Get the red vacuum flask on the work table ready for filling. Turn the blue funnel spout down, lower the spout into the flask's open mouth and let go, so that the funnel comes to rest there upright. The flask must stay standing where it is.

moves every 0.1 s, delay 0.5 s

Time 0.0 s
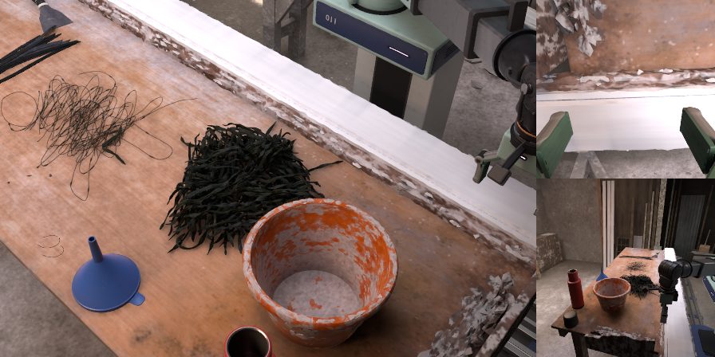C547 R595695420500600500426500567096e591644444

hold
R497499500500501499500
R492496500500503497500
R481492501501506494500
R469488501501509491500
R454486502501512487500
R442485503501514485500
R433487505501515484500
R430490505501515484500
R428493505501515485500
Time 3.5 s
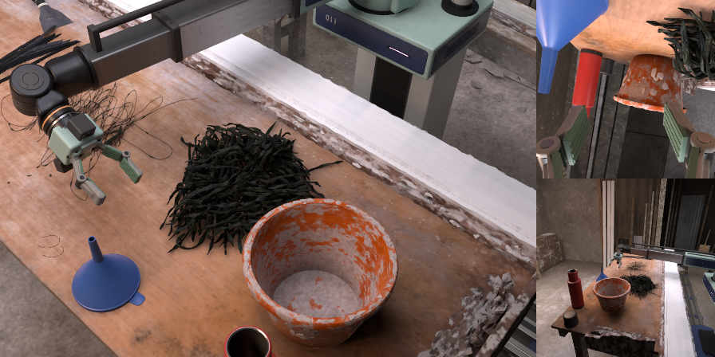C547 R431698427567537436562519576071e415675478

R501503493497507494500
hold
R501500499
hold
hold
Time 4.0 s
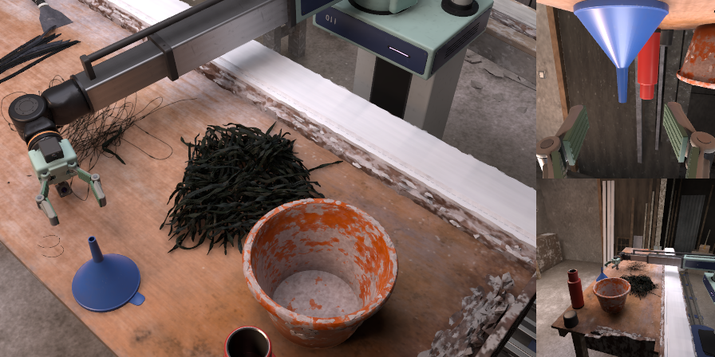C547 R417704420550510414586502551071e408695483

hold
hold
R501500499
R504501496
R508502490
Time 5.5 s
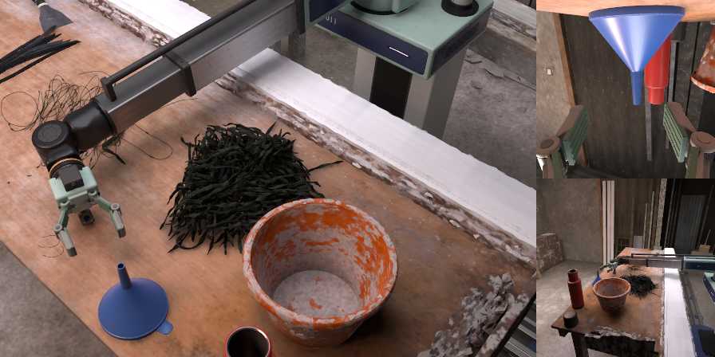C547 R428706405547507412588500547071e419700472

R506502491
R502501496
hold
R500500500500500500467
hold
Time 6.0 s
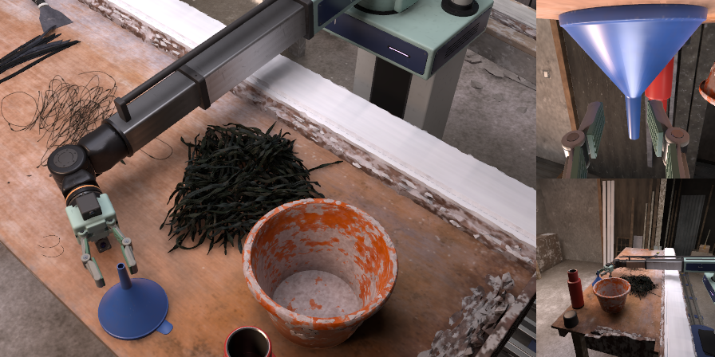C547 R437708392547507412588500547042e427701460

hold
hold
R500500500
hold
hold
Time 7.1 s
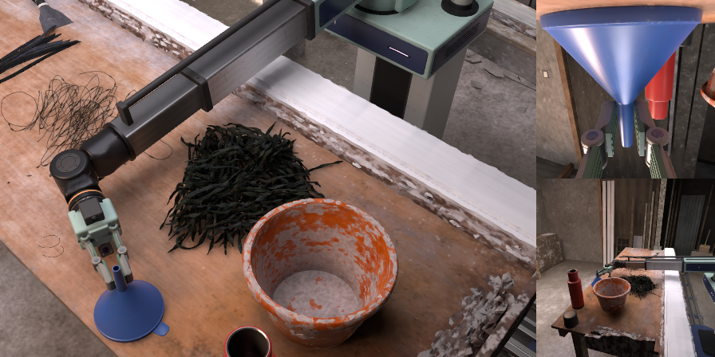C547 R438709390547507412588500547016e429702458

hold
hold
R500500500500500500500
R502500497
R504500492
R506500488
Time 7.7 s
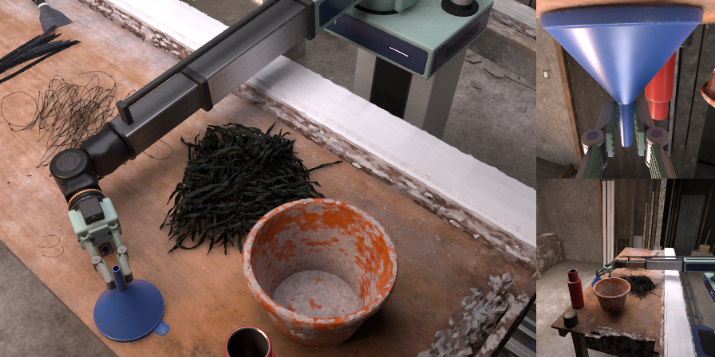C547 R438708390547507412588500547017e429702458

R506500487
R505500490
hold
hold
hold
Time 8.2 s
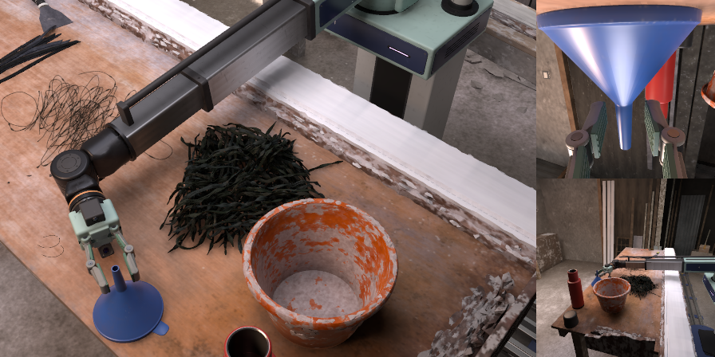C547 R438709389547507412588500547036e429702457

R500500500500500500473
hold
hold
hold
hold
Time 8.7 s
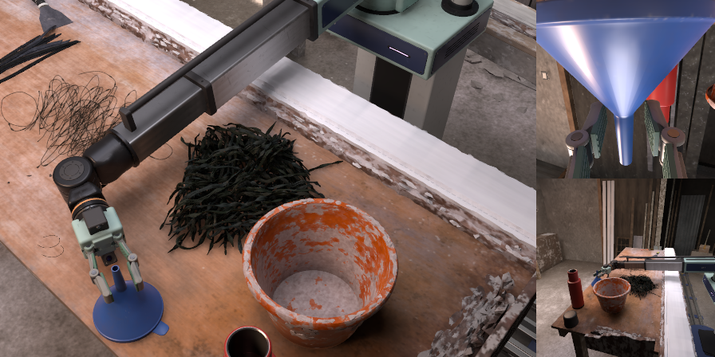C547 R440709385547507412588500547036e431702454

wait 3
R500493500
R500485499500500501500
R502470498497499506500
R504459497492499513500
R507452494486498523500
R509450492481498532500
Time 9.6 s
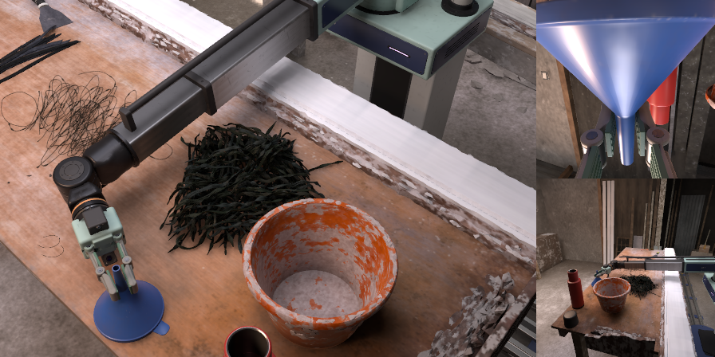C547 R440709385547507412588500547017e431702454

R511453489479497538500
R513455488478497540500
R515458486477497540500
R517461485477498541500
R518463483476498541500
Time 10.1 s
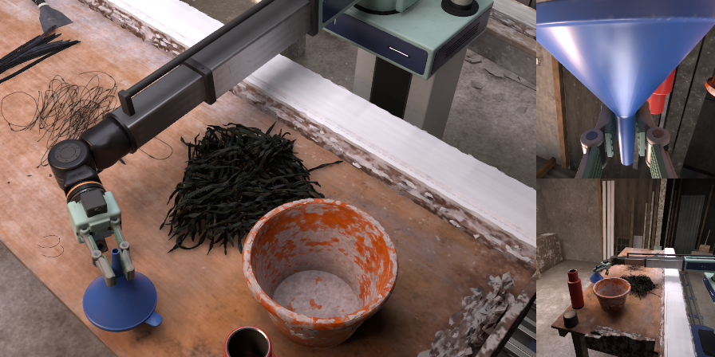C547 R441695384547507412586517547017e432690453

R520465481477498541500
R521467480477498541500
R523470479477498541500
R525473477477498541500
R525475476477498541500
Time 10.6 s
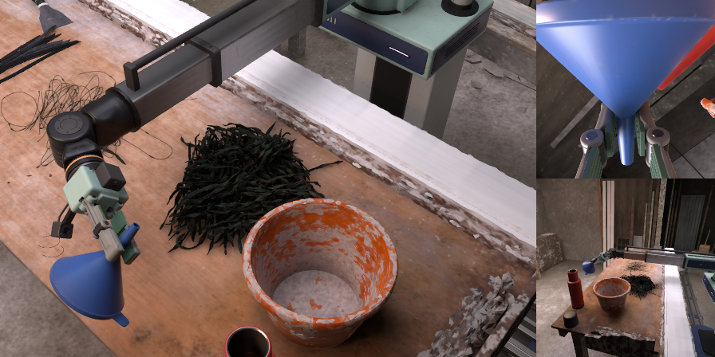C547 R447675378547506412554577534017e437673448

R526478475477499541500
R526480475477499541500
R527483475477499541500
R528486474477499541500
R528490474477499541500
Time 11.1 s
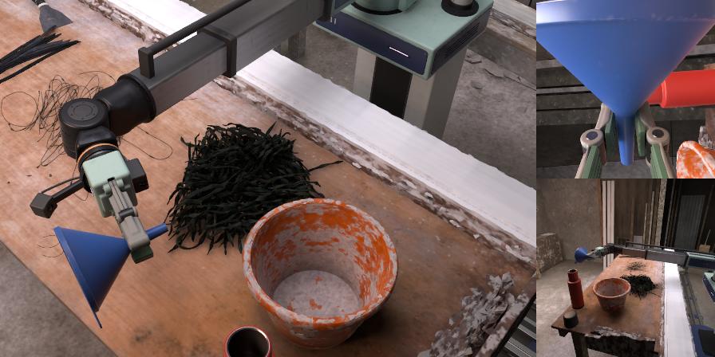C547 R457660369546504412494600501017e446660439

R529492473477499541500
R529495473477499540500
R531499471479499537500
R533504469484500528500
R534508468490500517500
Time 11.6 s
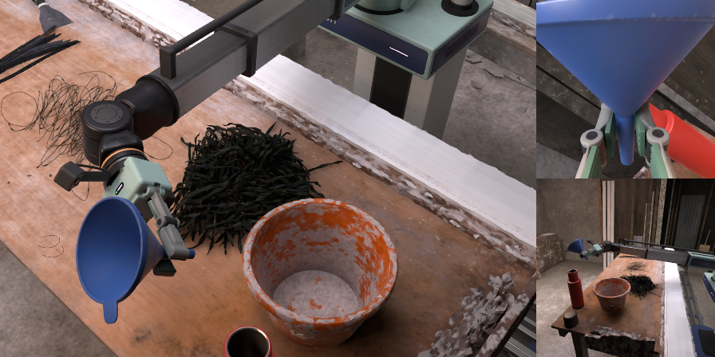C547 R469652358546502411436570469017e456654429

R528509474494500509500
R519508482497500505500
R509505491
hold
hold
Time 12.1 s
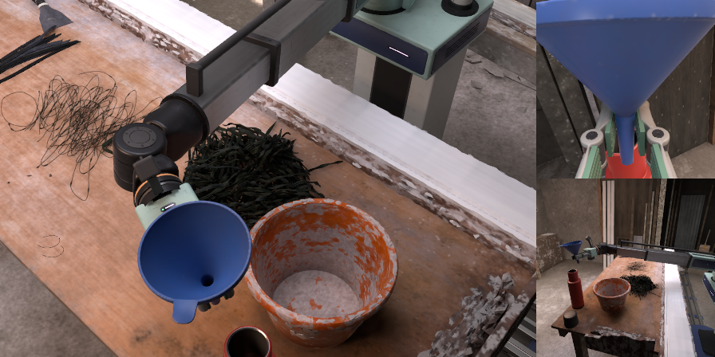C547 R483650345547500412412511454017e468653417

hold
R500502501
R500504501
R501509501
R500513501
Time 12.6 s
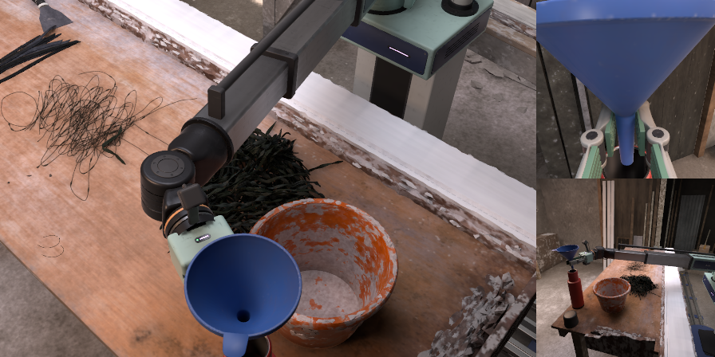C547 R491653337547500412412500453017e475656410

R500515501
R500514501
R500512501
R500510500
R500508500
R500506500500500500540
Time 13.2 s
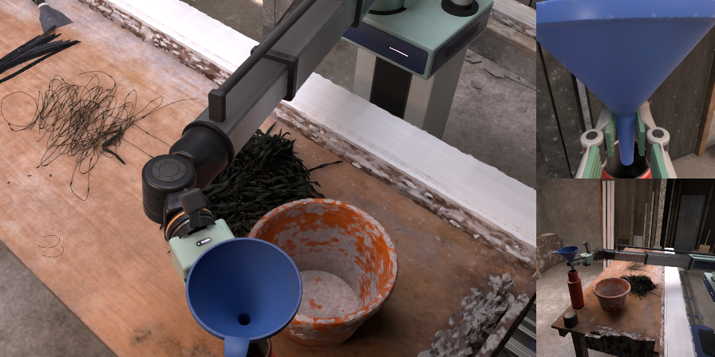C547 R491656337547500412412500453017e476658410

R500503500500500500540
R500501500500500500540
R500500500500500500540
R500500500500500500520
hold
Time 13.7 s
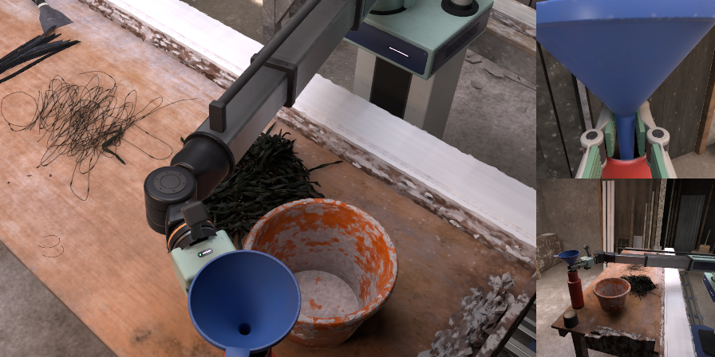C547 R491661337547500412412500453017e476663410

hold
hold
R501501500498500498500
R501501501496500496500
R501504501495500495500
